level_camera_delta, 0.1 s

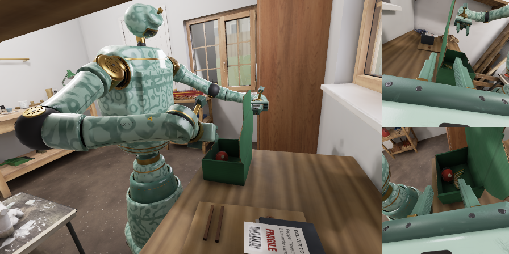R 29 225 583, 34 49 80, 92 0 -39, 50. L 287 233 898, -40 0 -92, -92 -1 40, 35. Base. Camera 427, -3 30 95, 99 11 0

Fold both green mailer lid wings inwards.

R496487447532501486493 L500500500 B500500500
